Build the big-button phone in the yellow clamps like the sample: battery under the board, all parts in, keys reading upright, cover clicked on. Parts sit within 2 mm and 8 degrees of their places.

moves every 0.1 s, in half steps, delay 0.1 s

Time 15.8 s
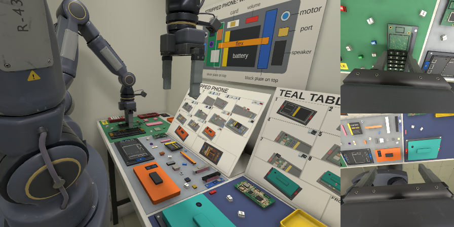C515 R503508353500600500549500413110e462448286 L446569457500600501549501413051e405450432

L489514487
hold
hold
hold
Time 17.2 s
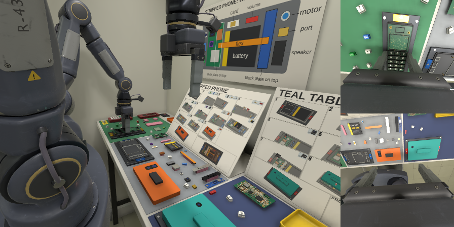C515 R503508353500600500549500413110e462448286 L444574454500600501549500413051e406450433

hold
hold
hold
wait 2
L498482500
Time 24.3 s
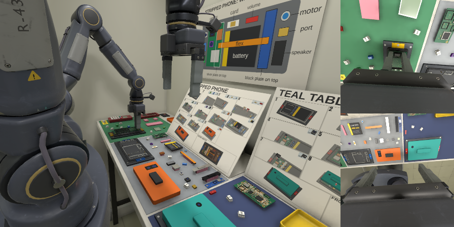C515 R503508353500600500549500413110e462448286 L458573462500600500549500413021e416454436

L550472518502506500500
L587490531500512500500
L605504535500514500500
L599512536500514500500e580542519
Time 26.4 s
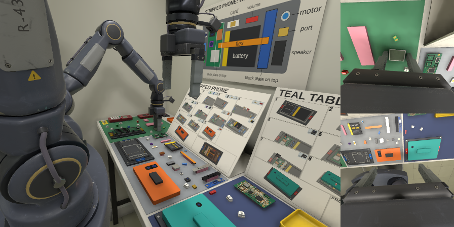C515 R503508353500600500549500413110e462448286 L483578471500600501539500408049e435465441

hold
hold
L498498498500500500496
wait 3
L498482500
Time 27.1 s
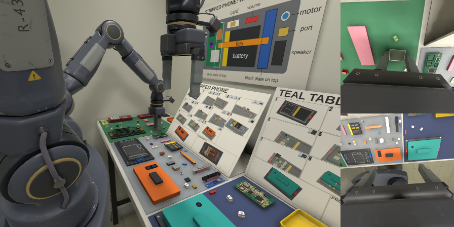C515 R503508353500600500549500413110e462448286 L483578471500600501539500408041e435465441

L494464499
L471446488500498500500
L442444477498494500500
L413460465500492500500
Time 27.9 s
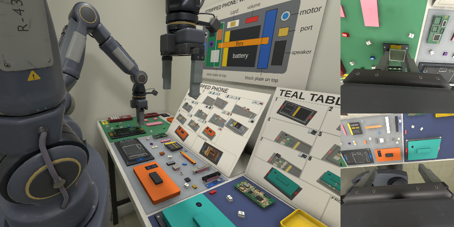C515 R503508353500600500549500413110e462448286 L459568461500600501546500411041e414452434

L461518485500496500500
L483514493
hold
hold
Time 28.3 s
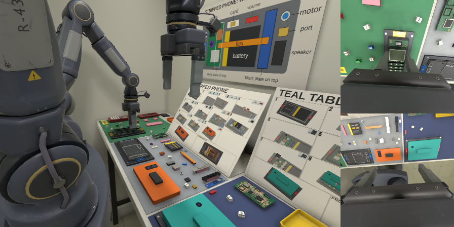C515 R503508353500600500549500413110e462448286 L451570459500600500549500413041e409451433

L500504498
L498512498
L498514498
L498510498
L500504498
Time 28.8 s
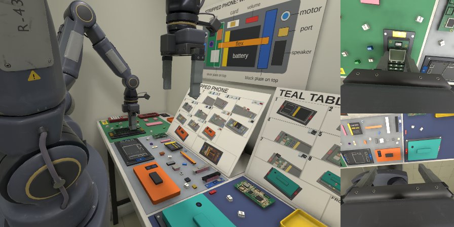C515 R503508353500600500549500413110e462448286 L451572459500600500549500413041e411451433

L500502500
hold
hold
L498500498500500500510
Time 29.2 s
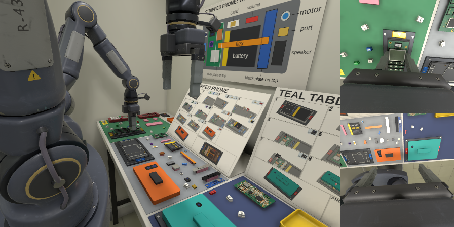C515 R503508353500600500549500413110e462448286 L452573459500600500549500413041e412452434

L498498498500500500506
hold
hold
hold
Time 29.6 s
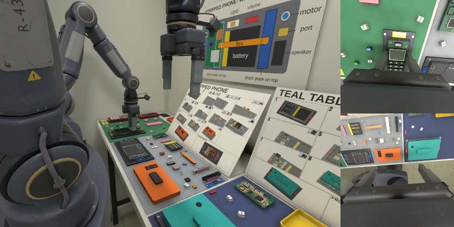C515 R503508353500600500549500413110e462448286 L451573459500600500549500413051e412452434

hold
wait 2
L496484500
L491470507500498500472
L466472527500490500500
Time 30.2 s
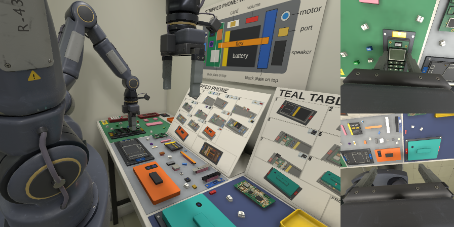C515 R503508353500600500549500413110e462448286 L451572459500600500549500413047e411451433

L438486549500484500500
L417496565500478500500
L412500572500476500500
L413504567500478500500
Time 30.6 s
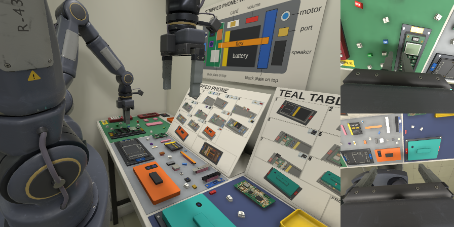C515 R503508353500600500549500413110e462448286 L438569469500600500559500419019e402451434

L425508560500480500500
L447516540500486500500
L474520520
L490514505
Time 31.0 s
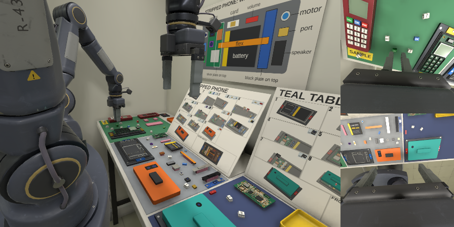C515 R503508353500600500549500413110e462448286 L425571480501600499568499427019e401452437

hold
hold
hold
hold
L502508500
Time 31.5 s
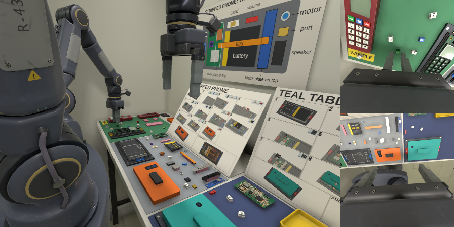C515 R503508353500600500549500413110e462448286 L425573480500600500568500427019e401453438

L502518500502498500500
L502522500
L500518498
L500510498
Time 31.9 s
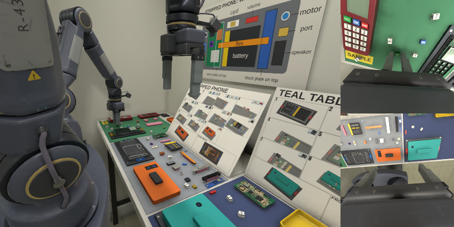C515 R503508353500600500549500413110e462448286 L425577481500600500569500428019e404454440

hold
hold
L498498498500500500490
hold
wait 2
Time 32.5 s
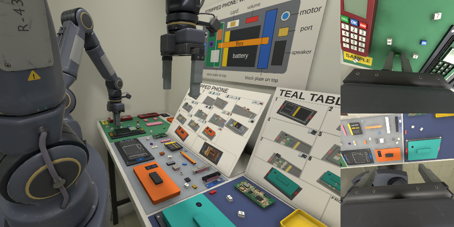C515 R503508353500600500549500413110e462448286 L425577481500600500569500428015e404454440

hold
hold
L500498498500500500497
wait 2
L498500498
hold
L498496498
L500476498
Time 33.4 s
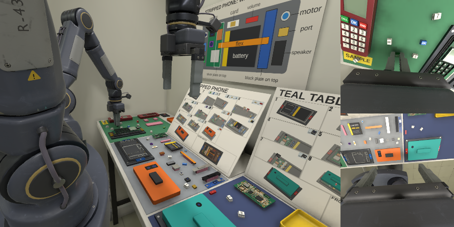C515 R503508353500600500549500413110e462448286 L425577481500600500569500428012e404454440

L505456492500502500500
L527444464500512500500
L553446433500522500500
L573466412500528500500
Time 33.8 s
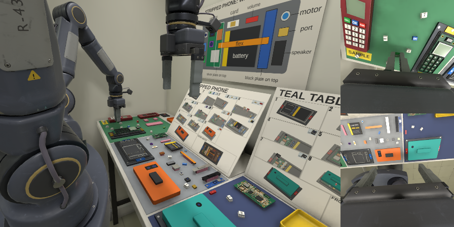C515 R503508353500600500549500413110e462448286 L429569476500600500565500424012e400451435

L577490407500530500500
L560510427500524500500
L534518455500514500500
L514514479498506500500
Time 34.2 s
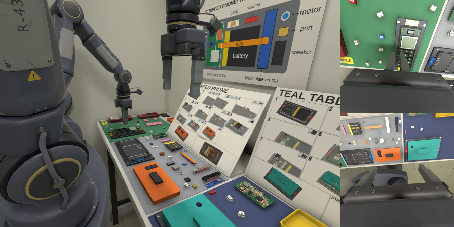C515 R503508353500600500549500413110e462448286 L443567460500600501550501414012e400449431

hold
hold
hold
L498506498
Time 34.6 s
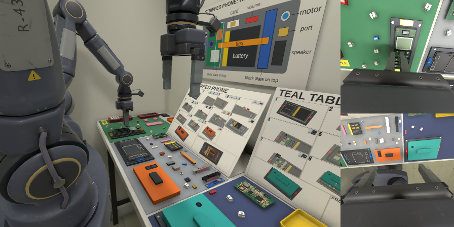C515 R503508353500600500549500413110e462448286 L444569459500600500549500413012e402450431

L500514498
L500518498
L500514500
L498508498
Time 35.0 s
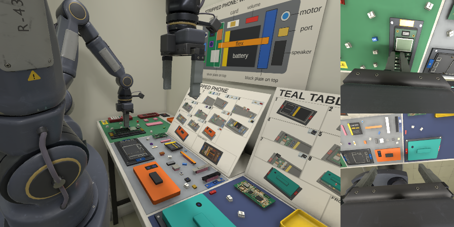C515 R503508353500600500549500413110e462448286 L444571459500600500549500413012e404450432

hold
hold
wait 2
L498498500500502500506
hold
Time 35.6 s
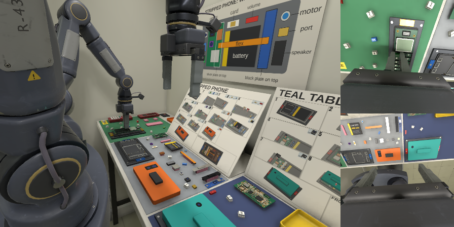C515 R503508353500600500549500413110e462448286 L444572459500600500549500413012e405450433

hold
hold
hold
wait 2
L499486510502496500500
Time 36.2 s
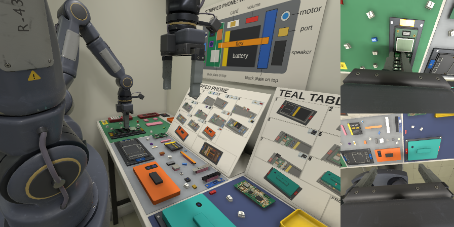C515 R503508353500600500549500413110e462448286 L444572459500600500548500412018e405450433

L498476526502488500503
L493480561500476500500
L491498589500466500500
L493516581500470500500
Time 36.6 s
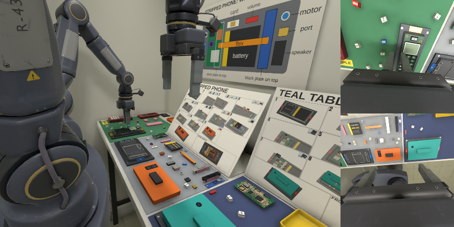C515 R503508353500600500549500413110e462448286 L443569467500600500558500419018e404450433

L494524549500480500503
L496518518
hold
hold
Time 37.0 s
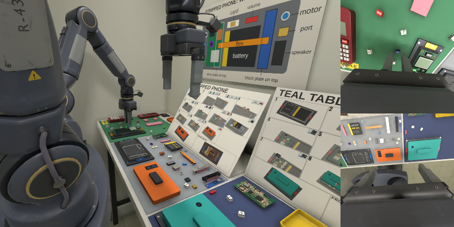C515 R503508353500600500549500413110e462448286 L442573477500600500568500426021e410454439

hold
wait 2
L500508498
L502516500
L500520500
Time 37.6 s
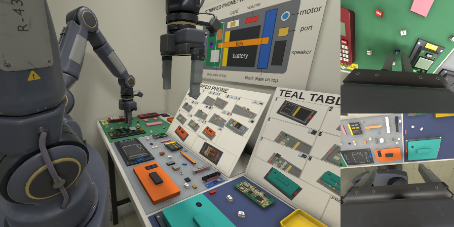C515 R503508353500600500549500413110e462448286 L442575476499600500567500426021e411455440

L500518500
hold
hold
L500498498
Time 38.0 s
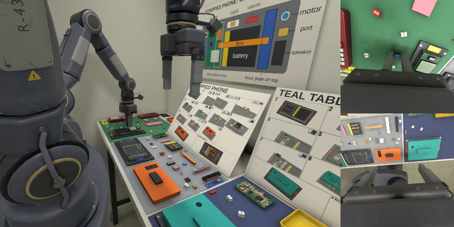C515 R503508353500600500549500413110e462448286 L443577477499600500567500426021e412456441

L500500498500498498489
hold
hold
hold
hold
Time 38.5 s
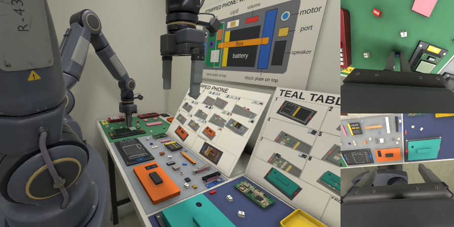C515 R503508353500600500549500413110e462448286 L443577476500600500568500427012e412456441

L498498500500500500497
hold
hold
hold
L500480498
